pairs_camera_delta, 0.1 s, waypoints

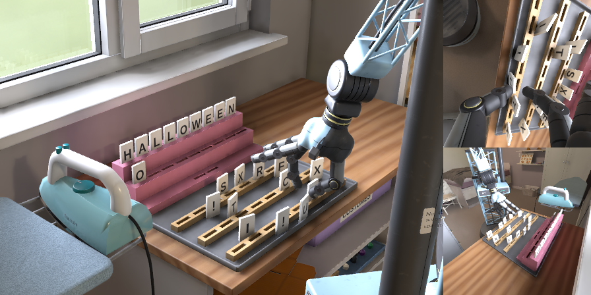R 194 85 1477, -26 79 55, -82 -48 31, 18, tips 0 -21 176, 30 127 155, 0 21 178, -30 127 155. Camera 823, 2 -90 -44

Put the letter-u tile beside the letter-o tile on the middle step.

position x=+1 y=+2 z=+2 rotation rx=-0.1 ry=+0.1 rz=-0.2 grip=-1 thumb thumb_x=+0 thumb_y=+0 thumb_z=-2 index index_x=+0 index_y=+1 index_z=-1 middle middle_x=+0 middle_y=+0 middle_z=+0 ring ring_x=+0 ring_y=+1 ring_z=-1
